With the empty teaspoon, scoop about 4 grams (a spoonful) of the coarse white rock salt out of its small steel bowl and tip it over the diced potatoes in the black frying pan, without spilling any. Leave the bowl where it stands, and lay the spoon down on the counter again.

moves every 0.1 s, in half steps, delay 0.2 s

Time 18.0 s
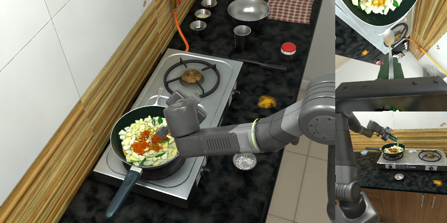C548 R503717457504567574430450550009e572635370

R602528541452488522500
R600534540452486519500
R597540538453484517500
R592548535454484516500
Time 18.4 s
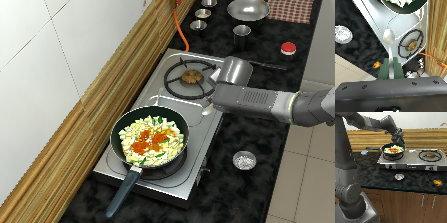C548 R526722467484588544433457561009e584633373

R589556535454484516500
R586564533456484514500
R583572530457484510500
R574582528458484508500
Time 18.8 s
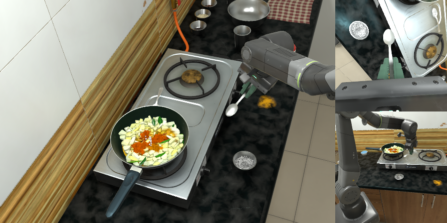C548 R546734475469595509430470565009e585638392

R565592523461486508500
R555600519462488507500
R543604514463488505500
R530608511465490504500
